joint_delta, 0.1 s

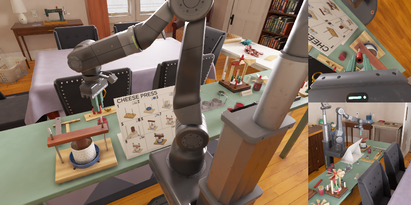R joints -59 14 97 0 69 11, 305 289 294, 0 0 -100, -74 67 0, 19. Torso joints 466. Base. Camera -339 343 731, 75 -35 -56, -42 -91 1

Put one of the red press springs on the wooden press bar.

R500512519500468500481 B500500500
